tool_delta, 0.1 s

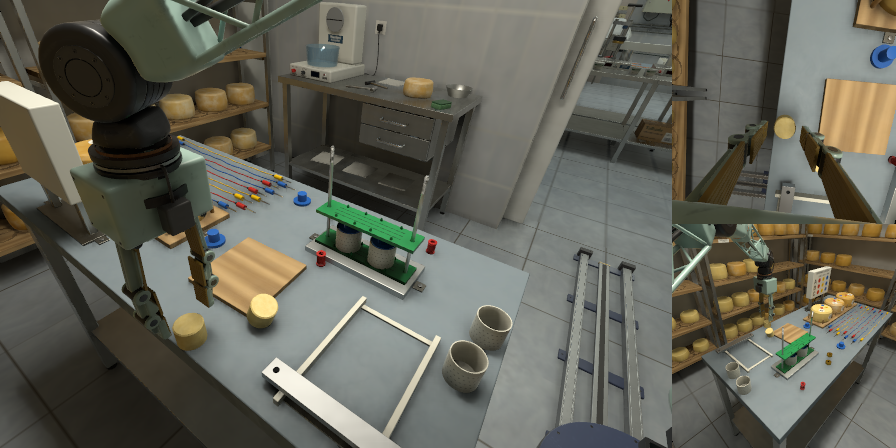R -215 413 360, 0 100 0, 57 0 82, 65. Base. Camera 496, 3 56 83, 100 -6 0

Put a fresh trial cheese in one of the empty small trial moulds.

R500501503500500500500 B500500500
